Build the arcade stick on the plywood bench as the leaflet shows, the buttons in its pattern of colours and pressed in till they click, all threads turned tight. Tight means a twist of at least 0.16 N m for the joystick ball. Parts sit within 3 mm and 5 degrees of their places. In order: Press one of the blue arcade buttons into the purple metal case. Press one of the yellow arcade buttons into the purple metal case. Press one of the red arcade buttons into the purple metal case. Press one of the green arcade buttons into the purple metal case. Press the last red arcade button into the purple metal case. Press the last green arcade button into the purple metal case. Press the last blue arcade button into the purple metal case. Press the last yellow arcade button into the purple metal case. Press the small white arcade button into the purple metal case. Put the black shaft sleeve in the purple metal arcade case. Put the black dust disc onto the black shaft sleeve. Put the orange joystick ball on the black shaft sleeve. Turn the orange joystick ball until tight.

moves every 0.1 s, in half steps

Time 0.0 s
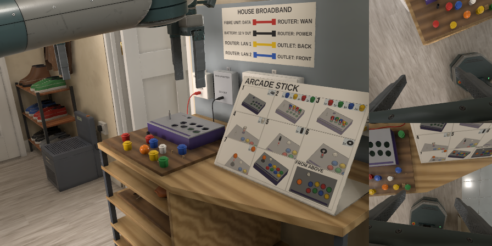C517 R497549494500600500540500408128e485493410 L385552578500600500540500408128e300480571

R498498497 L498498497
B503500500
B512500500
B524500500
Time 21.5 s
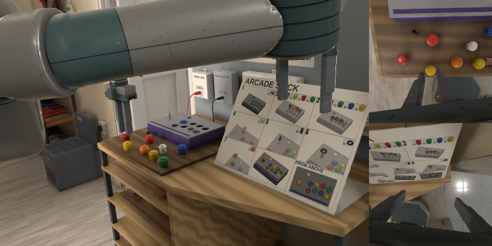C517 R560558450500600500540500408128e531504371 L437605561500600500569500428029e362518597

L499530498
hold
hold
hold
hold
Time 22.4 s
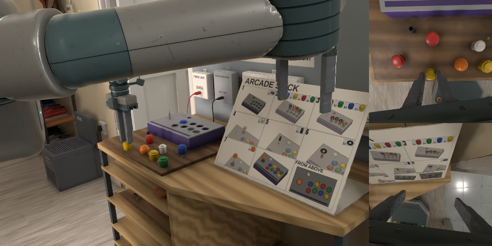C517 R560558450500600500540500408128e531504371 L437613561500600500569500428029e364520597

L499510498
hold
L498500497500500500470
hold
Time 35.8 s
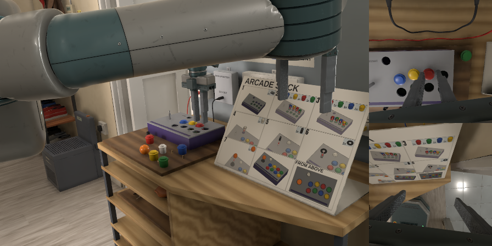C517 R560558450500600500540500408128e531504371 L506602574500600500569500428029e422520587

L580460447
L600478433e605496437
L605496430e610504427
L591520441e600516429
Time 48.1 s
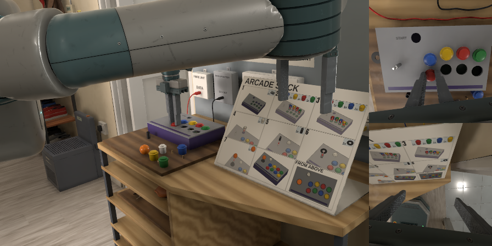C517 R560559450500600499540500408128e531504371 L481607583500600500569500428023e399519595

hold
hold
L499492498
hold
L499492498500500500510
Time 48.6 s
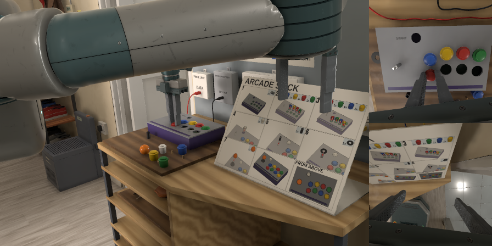C517 R560558450500600500540500408128e531504371 L481607583500600500569500428023e398519595

L499492498500500500507
hold
L498498497
L498488492
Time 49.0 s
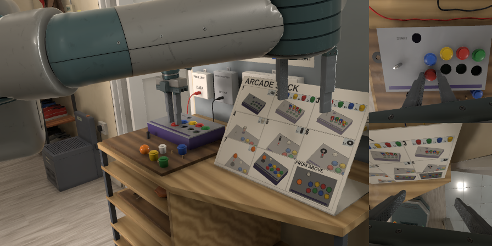C517 R560558450500600500540500408128e531504371 L481606584500600500569500428030e398519596

L497472483
L492464458
L487470422
L484484392e517492497
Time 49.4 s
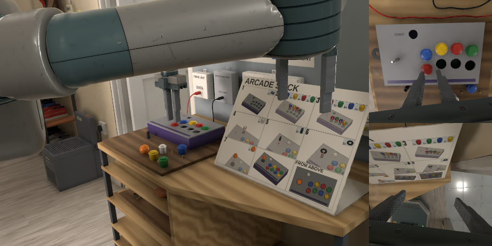C517 R560558450500600499540500408128e531504371 L480602578500600500569500428030e398518596

L482496377
L482504372
L481506370
L481508370
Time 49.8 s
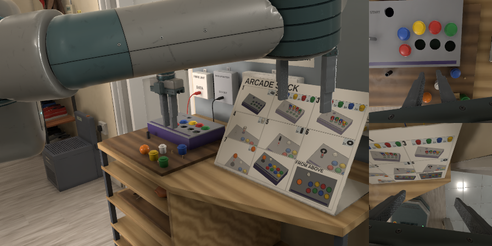C517 R560558450500600500540500408128e531504371 L477602557500600501569500428030e403518595

L479510371
L479512371
L480514373e570518473
L481514379e570516473
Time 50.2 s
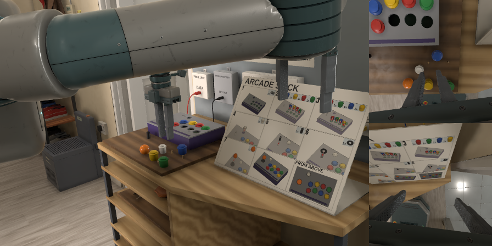C517 R560558450500600500540500408128e531504371 L474604536500600501569501428030e412521592

L484516392e570520469
L484518412e557520474
L489516437
L491512461
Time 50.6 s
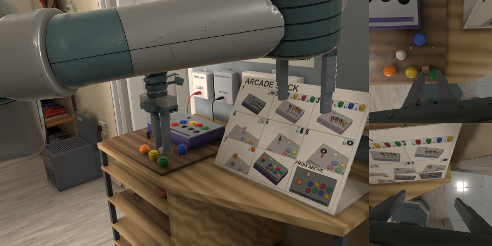C517 R560558450500600500540500408128e531504371 L472607521500600501569501428030e422524587

L495506480
hold
hold
hold
L500520500
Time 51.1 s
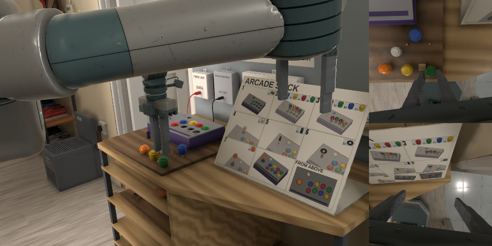C517 R560558450500600500540500408128e531504371 L472608518500600500569500428030e424525586

L500538500
L500540500
L499526498
L499510498
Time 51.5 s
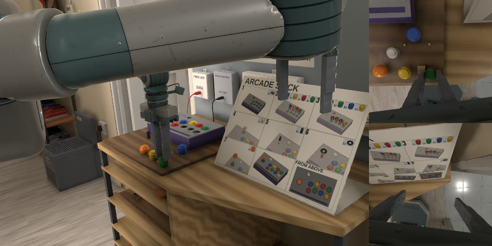C517 R560558450500600500540500408128e531504371 L472614518499600500569500428030e424528586

hold
L499502498499500498470
hold
hold
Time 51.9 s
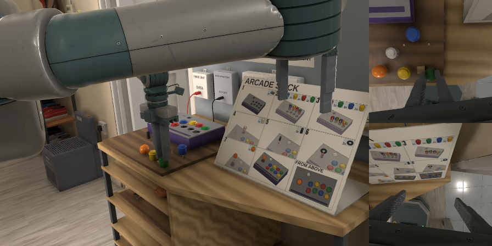C517 R560558450500600500540500408128e531504371 L472614518500600500569500428023e424528586

hold
L497488499
L497464499
L505440516
L512426544
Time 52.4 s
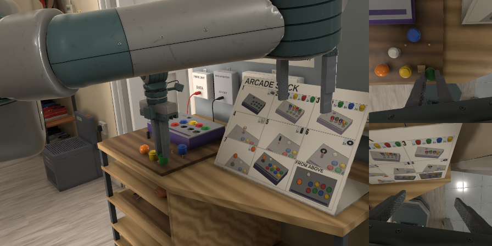C517 R560558450500600500540500408128e531504371 L472609519500600500569499428023e423526587

L520434574
L529448599
L533464613e452468521
L535474621e454470520
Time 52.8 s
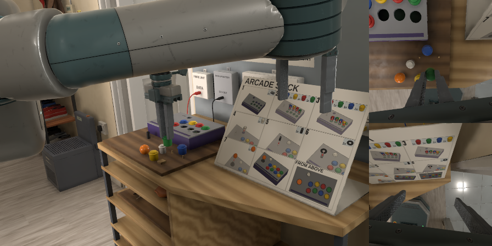C517 R560558450500600500540500408128e531504371 L477600533500600499569499428023e415519591

L536480622e461480513
L536484622e471488510
L537486624
L534492623
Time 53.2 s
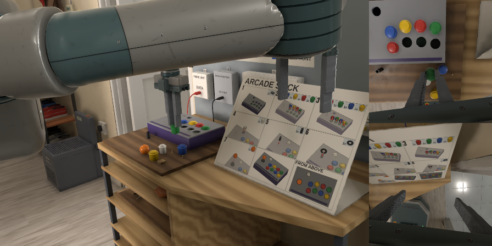C517 R560558450500600500540500408128e531504371 L483598554500600499569499428023e408516593

L534492619
L531496605
L523502584
L516506560
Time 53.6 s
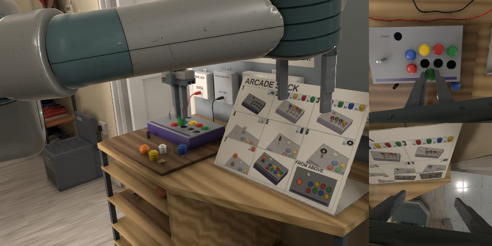C517 R560558450500600500540500408128e531504371 L488597572500600499569499428023e406516594

L509506536
hold
hold
hold
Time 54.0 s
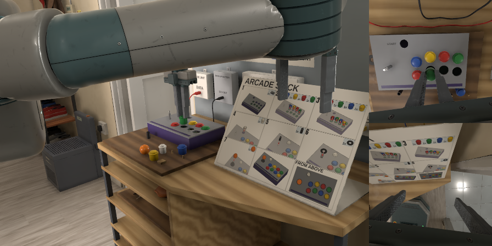C517 R560558450500600500540500408128e531504371 L489598577500600499569499428023e406517594

hold
hold
hold
L501498497
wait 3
L499506498
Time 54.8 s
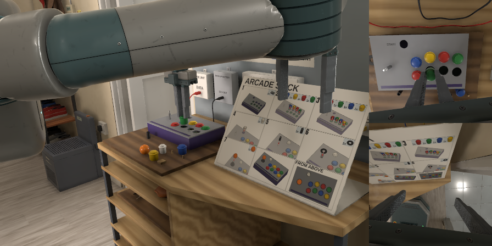C517 R560558450500600500540500408128e531504371 L490598577500600499569499428023e407517594

L498516497
L498524497
L499528498
L499532498
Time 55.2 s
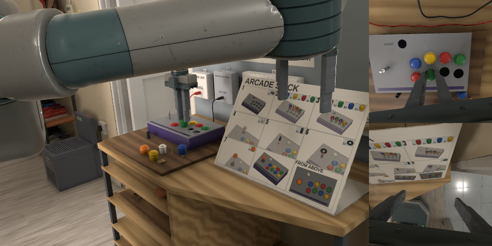C517 R560558450500600500540500408128e531504371 L490602577500600500569500428023e407519593

L501534497e511510496
L498538497
L498534497
L499524498
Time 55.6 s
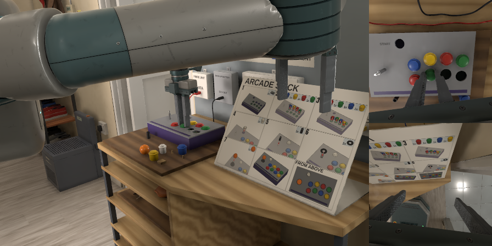C517 R560558450500600500540500408128e531504371 L490607577500600500569500428023e408520593

L499522498500500500500
L499508498
L499494498
L499492498
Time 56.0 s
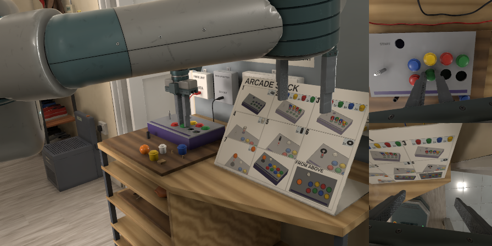C517 R560559450500600500540500408128e531504371 L490607577500600500569500428023e408520593

hold
hold
hold
hold
hold
